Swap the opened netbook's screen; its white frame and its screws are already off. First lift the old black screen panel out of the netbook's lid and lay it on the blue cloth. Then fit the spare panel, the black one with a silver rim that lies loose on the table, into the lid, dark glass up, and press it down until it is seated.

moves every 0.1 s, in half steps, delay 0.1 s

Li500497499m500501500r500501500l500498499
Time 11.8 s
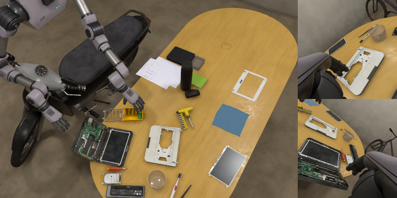C553 R344858478500600500583500445096t515488623i526605624m505606625r484606622l460602603e260792538 L451863505500600500417500555096t515512623i526395624m505394625r484394622l460398603e400777586

Li501490496m500508500r501506500l498493495
Li501492497r501506500l499495496
Li501493496r501506500l499495496
Li501493496m500501500l499495496
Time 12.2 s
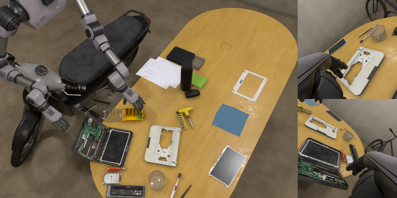C553 R344858478500600500583500445096t515488623i526605624m505606625r484606622l460602603e259792538 L451863505500600500417500555096t515512623i527386621m505401625r484400622l460395601e400777586

Li501491495
Li501488493l499495496
Li501490493l499495496
Li501493494l499495496
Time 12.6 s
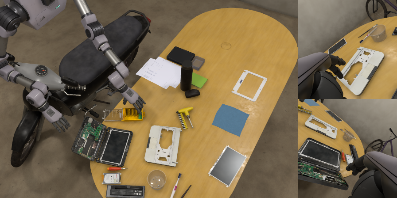C553 R344858478500600500583500445096t515488623i526605624m505606625r484606622l460602603e260792538 L451863505500600500417500555096t515512623i528373613m505401625r485402622l459392599e400777586

Li501494495l499495496
Ll499495496
Li501493495l499495496
Li501494494l499495495
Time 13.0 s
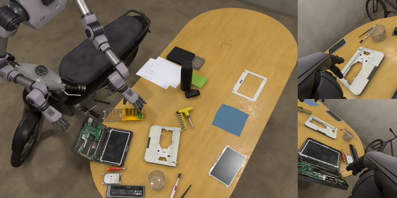C553 R344858478500600500583500445096t515488623i526605624m505606625r484606622l460602603e260792538 L451863505500600500417500555096t515512623i529369610m505401625r485402622l458387595e400777586

Ri500503499m500503500r500503499 Li501494494l499495495
Ri501510496m500516496r498518492 Li501493492l499495495
Rm500516496 Li501492491
Ri501509496m500514496r499514494 Ll499496495
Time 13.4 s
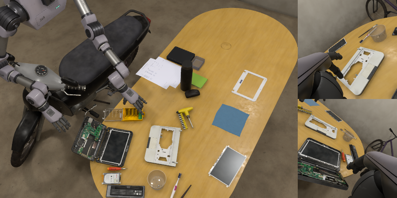C553 R344858478500600500583500445096t515488623i527612622m505619623r482621616l460602603e260792538 L451863505500600500417500555096t515512623i530360601m505401625r485402622l457382590e400777586

Ri501509495m500509497 Ll499496495
Ri501509495r500502499 Ll499496495
Ri501508495
Ll499496495
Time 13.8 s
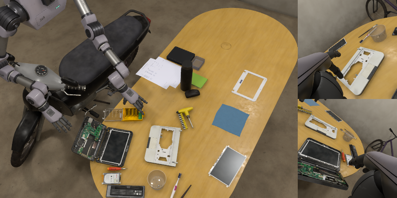C553 R344858478500600500583500445096t515488623i528624615m505628620r482626613l460602603e260792538 L451863505500600500417500555096t515512623i530357597m505401625r485402622l456379587e400777586

hold
hold
hold
L502500501498498499500
L504500500496496498500
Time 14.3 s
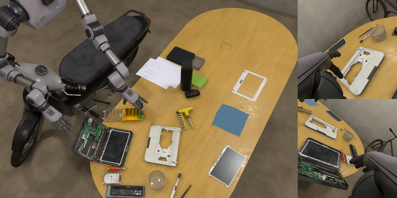C553 R344858478500600500583500445096t515488623i528624615m505628620r482626613l460602603e260792538 L451863505500600500417500555096t515512623i530357597m505401625r485402622l455376584e400777586

L509502500492494498500
L513500500488490497500
L517500502484486497500
L520500501480484495500
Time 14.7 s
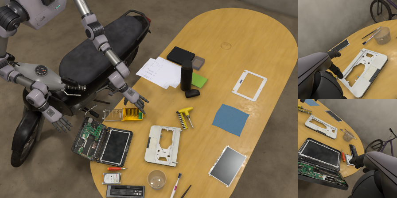C553 R344858478500600500583500445096t515488623i528624615m505628620r482626613l460602603e260792538 L453863504502600493413505550096t515512623i530357597m505401625r485402622l455376584e400779588

L525500503477482493500
L525496503471480495500
L526494506467478495500
L527492509463478493500
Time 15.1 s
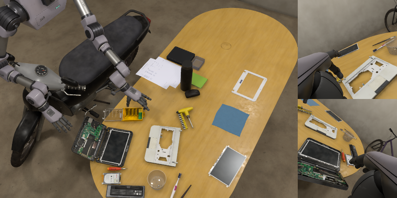C553 R344858478500600500583500445096t515488623i528624615m505628620r482626613l460602603e259792538 L459862504509596472407518532096t515512623i530357597m505401625r485402622l455376584e398783591

L527490509458478495500
L523486511454480498500
L518482513452484499500
L512480517449486500500
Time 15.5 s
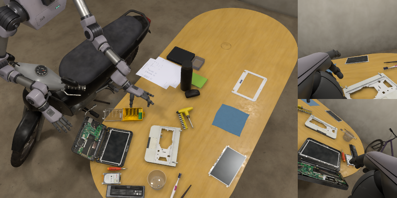C553 R344858478500600500583500445096t515488623i528624615m505628620r482626613l460602603e259792538 L464859505516584448404526514096t515512623i530357597m505401625r485402622l455376584e394788597

L506478520445490503500
L499474524444496506500
L491474527445500509500
L483474530447504514500e468528538
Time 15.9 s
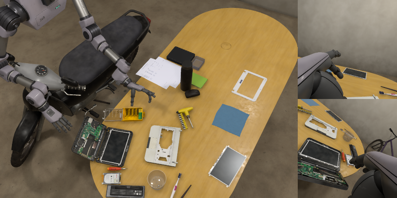C553 R344858478500600500583500445096t515488623i528624615m505628620r482626613l460602603e259792538 L465852509516555418403524497096t515512623i530357597m505401625r485402622l455376584e389795605

L473474533447510519500e463526540
L465476536449514522500e465526545
L457478539454518527500e467524546
L451482541458522531500
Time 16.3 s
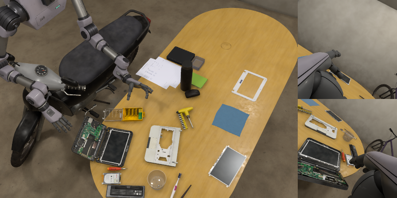C553 R344858478500600500583500445096t515488623i528624615m505628620r482626613l460602603e259792538 L458847515504526404401510499096t515512623i530357597m505401625r485402622l455376584e382800614

L445488545463526535500
L442492547469528541500
L436496549475530543500
L436500549481530544500
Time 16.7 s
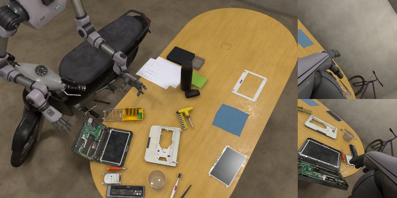C553 R344858478500600500583500445096t515488623i528624615m505628620r482626613l460602603e259792538 L445843525481499402403485519096t515512623i530357597m505401625r485402622l455376584e374803624

L437506552488530548500
L439510553494528550500
L439512553500526551500
L440514551505524549500
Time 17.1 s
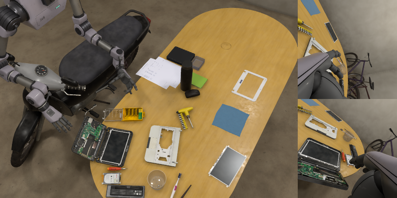C553 R344858478500600500583500445096t515488623i528624615m505628620r482626613l460602603e260792538 L429844537463481409423451541096t515512623i530357597m505401625r485402622l455376584e367805633

L443514550510522549500
L447516550512520548500
L452516548515518543500
L459516544515514538500
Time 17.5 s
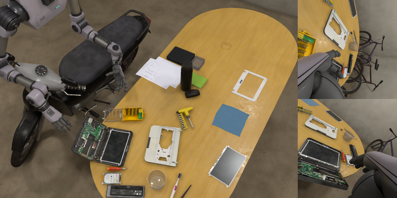C553 R344858478500600500583500445096t515488623i528624615m505628620r482626613l460602603e259792538 L418847547458475412448427545096t515512623i530357597m505401625r485402622l455376584e361805641

L462514542517510535500
L464514538517508533500
L470512534517508528500
L475510530515506525500
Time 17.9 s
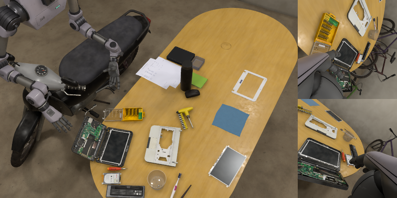C553 R344858478500600500583500445096t515488623i528624615m505628620r482626613l460602603e260792538 L410850556459476412472411537096t515512623i530357597m505401625r485402622l455376584e357805646

L479510525513504519500
L483508521511504514500
L490504515508502511500
L494502508
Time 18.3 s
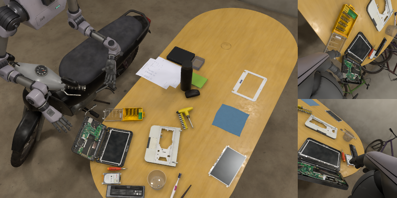C553 R344858478500600500583500445096t515488623i528624615m505628620r482626613l460602603e260792538 L406852561459479411486405529096t515512623i530357597m505401625r485402622l455376584e355804649

hold
L500500500500500500500
hold
hold
R505506509510508498500
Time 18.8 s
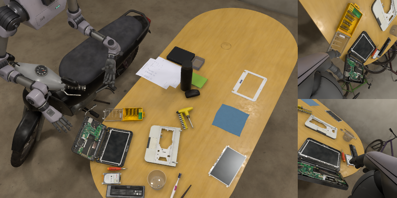C553 R344858478500600500583500445096t515488623i528624615m505628620r482626613l460602603e260792538 L405853562459479411488405528096t515512623i530357597m505401625r485402622l455376584e355804649

R510512516520518496500
R513514519521522497500
R511514519523522498500
R513514519523520498500
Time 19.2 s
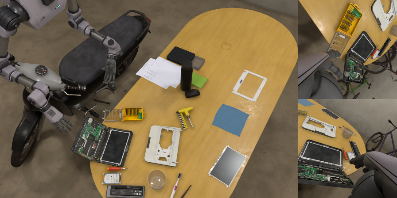C553 R346860482503599513576506435096t515488623i528624615m505628620r482626613l460602603e263794540 L406853562459479411488405528096t515512623i530357597m505401625r485402622l455376584e355804649

R513512519523520498500
R515510520523520498500
R515510520523522498500
R516510521521520497500
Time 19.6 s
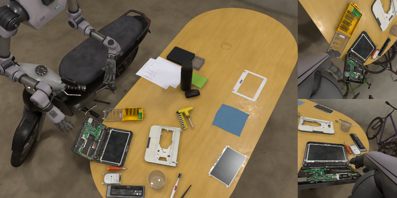C553 R350863488509595531564519425096t515488623i528624615m505628620r482626613l460602603e267796541 L405853562460479411488405528096t515512623i530357597m505401625r485402622l455376584e355804649

R514510522521520497500
R516508523523520498500
R516506521522518500500
R519506520522518500500
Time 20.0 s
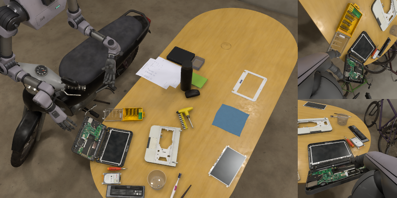C553 R353865492515589543554529421096t515488623i528624615m505628620r482626613l460602603e271798542 L405853562459479411488405528096t515512623i530357597m505401625r485402622l455376584e355804649

R518506522522518500500
R519506525522518500500
R520504523522518500500
R520504523522518500500
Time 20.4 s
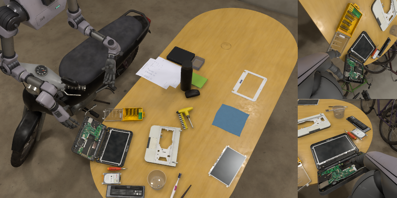C553 R358866499523579556542544421096t515488623i528624615m505628620r482626613l460602603e275800543 L405853562460479411488405528096t515512623i530357597m505401625r485402622l455376584e355804649

R520502523523518502500
R520502523523518502500
R522502524521516501500
R521502526523516502500
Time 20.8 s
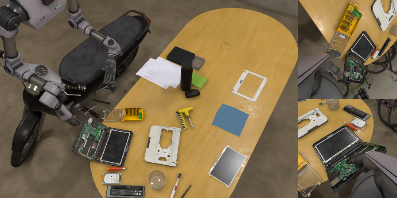C553 R362866503529571565532557424096t515488623i528624615m505628620r482626613l460602603e279801545 L406853562460479411488405528096t515512623i530357597m505401625r485402622l455376584e355804649

R522498524523516502500 L500500500
R522498524523516502500
R521498526523516502500
R522498524521514503500
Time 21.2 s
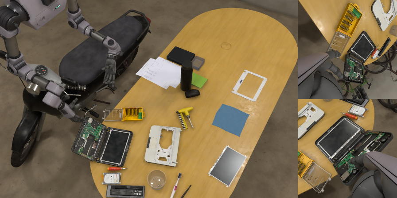C553 R367865510538558573521571433096t515488623i528624615m505628620r482626613l460602603e283803546 L405853562459479411488405528096t515512623i530357597m505401625r485402622l455376584e355804649

R522496524522514504500
R526494528526516506500
R529494532528518507500
R533492534530516506500
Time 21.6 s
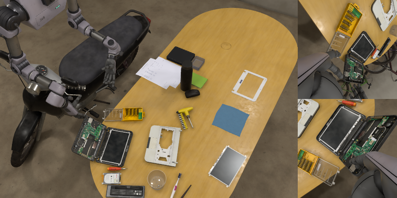C553 R372864515543547577512581443096t515488623i528624615m505628620r482626613l460602603e288804547 L405853562460479411488405528096t515512623i530357597m505401625r485402622l455376584e355804649

R532490535530516508500
R531488533530516508500
R530488534530514508500
R529486532529512509500
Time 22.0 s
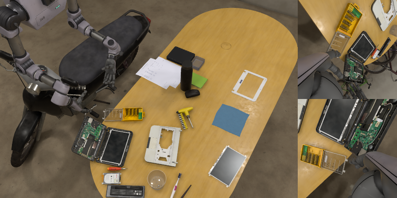C553 R379861523551532580501593462096t515488623i528624615m505628620r482626613l460602603e294805549 L405853562460479411488405528096t515512623i530357597m505401625r485402622l455376584e355804649

R531484533529512509500
R530484534528512511500
R528484534528510511500
R517490519517504506500
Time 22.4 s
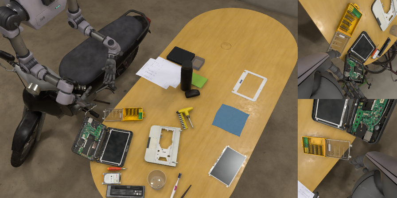C553 R386857530556519580491598483096t515488623i528624615m505628620r482626613l460602603e300805550 L405853562460479411488405528096t515512623i530357597m505401625r485402622l455376584e355804649

R506496505
R500500500500500500500
hold
R500500500
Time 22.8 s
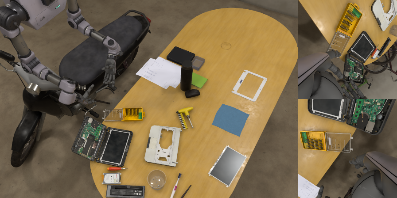C553 R388856532557516581489599488096t515488623i528624615m505628620r482626613l460602603e301805550 L405853562459479411488405528096t515512623i530357597m505401625r485402622l455376584e355804649

B502502496
B507506488
B512511479
B517516471
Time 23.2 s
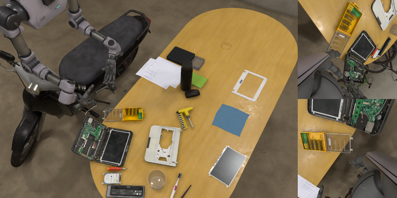C553 R389856530560516579489599488096t515488623i528624615m505628620r482626613l460602603e303805551 L408853560457479412488405528096t515512623i530357597m505401625r485402622l455376584e360804649

B521520463
B525524456
B530527448
B535531441
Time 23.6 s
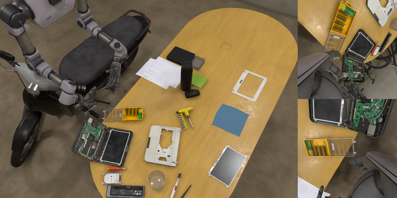C553 R393856526568516572487599490096t515488623i528624615m505628620r482626613l460602603e311805557 L414853553448479417492405529096t515512623i530357597m505401625r485402622l455376584e380804646

B538533436
B541536430
B543537426
B547540421
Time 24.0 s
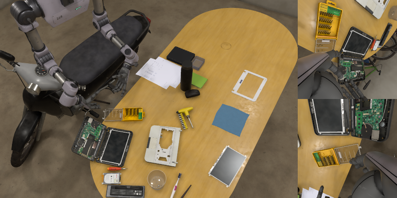C553 R399856517580516557486599492096t515488623i528624615m505628620r482626613l460602603e326805563 L426853539432479429498405531096t515512623i530357597m505401625r485402622l455376584e411804637

B549541419
B548541419
B549542417
B549542417
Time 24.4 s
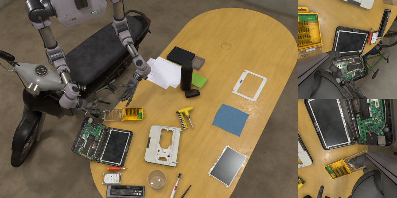C553 R404856504592516536484599496096t515488623i528624615m505628620r482626613l460602603e344805567 L435853519417479448505405530096t515512623i530357597m505401625r485402622l455376584e445804617

R501500498 B549541418
B549541418
B546540422
B544538425
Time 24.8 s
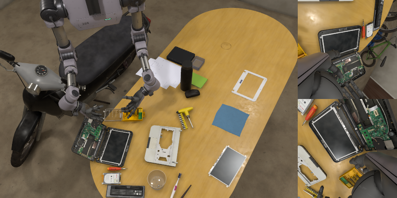C553 R406856490598516512484599500096t515488623i528624615m505628620r482626613l460602603e363805566 L440852497407479470512405528096t515512623i530357597m505401625r485402622l455376584e473804590

B542536429
B539534434
B536532438
B531528446
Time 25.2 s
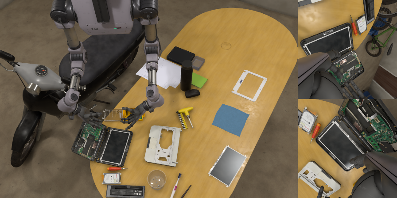C553 R404856478598516492484599503096t515488623i528624615m505628620r482626613l460602603e378805561 L439852478403479490518405525096t515512623i530357597m505401625r485402622l455376584e490804563

B527524453
B522520462
B518517469
B513513476
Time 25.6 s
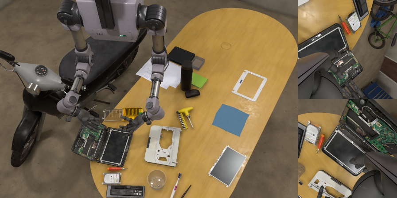C553 R402856470596516478485599505096t515488623i528624615m505628620r482626613l460602603e386805557 L437852465402479504521405522096t515512623i530357597m505401625r485402622l455376584e498804545

B508508484
B503503494
hold
hold
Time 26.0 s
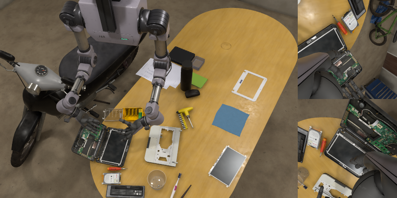C553 R401856469595516475485599506096t515488623i528624615m505628620r482626613l460602603e388805556 L436853463402479507522405522096t515512623i530357597m505401625r485402622l455376584e500804541

hold
hold
R500502500 L500502500
R500512500e500512500 L500512500e500512500
R500526500e500528500 L500526500e500528500
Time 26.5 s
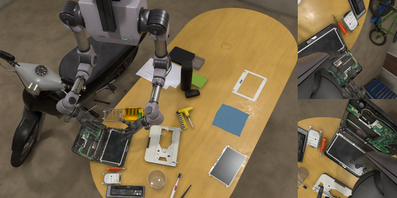C553 R401857469596516475485599506096t515488623i528624615m505628620r482626613l460602603e388806556 L436853463402479506522405522096t515512623i530357597m505401625r485402622l455376584e499805541

R500538500e500540500 L500538500e500540500
R500548500e501542498 L500548500e499542497
R500552500e499542497 L500552500e500542496
R500546500e500540500 L500546500e501540498
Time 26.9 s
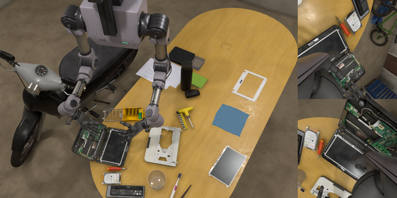C553 R401866469596516475485599506096t515488623i528624615m505628620r482626613l460602603e388815556 L436862463402479506522405522096t515512623i530357597m505401625r485402622l455376584e499814541

R500542500e500542500 L500542500e500542500
R500542500e500542500 L500542500e500542500
R500542500e500542500 L500542500e500542500
R500542500e500542500 L500542500e500542500
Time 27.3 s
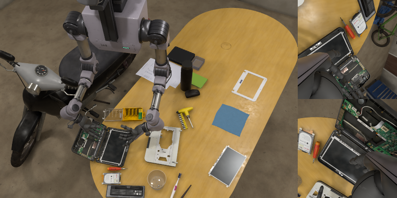C553 R401875469596516475485599506096t515488623i528624615m505628620r482626613l460602603e388824556 L436872463402479506522405522096t515512623i530357597m505401625r485402622l455376584e499823540

R500540500e500542500 L500542500e500542500
R500538500e500542500 L500538500e501542503
R500542500e500544500 L500540500e501542503
R500538500e501542503 L499538502e501542503
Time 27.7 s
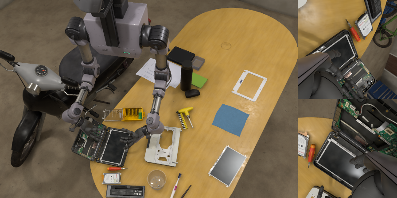C553 R401884469596516475485599506096t515488623i528624615m505628620r482626613l460602603e388833556 L436881463402479506522405522096t515512623i530357597m505401625r485402622l455376584e499832541

R500526500e501538503 L500526500e501536507
L500512500
hold
hold
